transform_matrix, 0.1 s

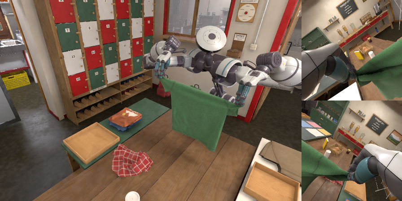R 749 126 483, 29 12 -95, 88 37 31, 0, tips 21 47 154, 29 63 155, 6 62 155. L 597 593 480, 30 5 -95, -93 -19 -30, 0, tips 21 -48 154, 30 -63 155, 6 -61 154. Base. Camera 1360 964 902, -47 -73 -51, -85 53 2
right matrix: -0.388 0.876 0.285 0.749 0.921 0.369 0.122 0.126 0.002 0.310 -0.951 0.483; gripper: 0.000; thumb: 0.021 0.047 0.154; index: 0.029 0.063 0.155; middle: 0.006 0.062 0.155
left matrix: 0.199 -0.934 0.296 0.597 -0.980 -0.192 0.054 0.593 0.006 -0.300 -0.954 0.480; gripper: 0.000; thumb: 0.021 -0.048 0.154; index: 0.030 -0.063 0.155; middle: 0.006 -0.061 0.154
base: 0.000 0.000 0.000

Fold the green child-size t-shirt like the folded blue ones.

right matrix: -0.380 0.873 0.305 0.753 0.925 0.357 0.133 0.126 0.007 0.333 -0.943 0.502; thumb: 0.023 0.070 0.146; index: 0.029 0.048 0.149; middle: 0.007 0.057 0.152
left matrix: 0.216 -0.922 0.320 0.606 -0.976 -0.207 0.064 0.597 0.008 -0.327 -0.945 0.501; gripper: 0.001; thumb: 0.023 -0.070 0.147; index: 0.029 -0.048 0.149; middle: 0.007 -0.056 0.152
base: 0.000 0.000 0.001
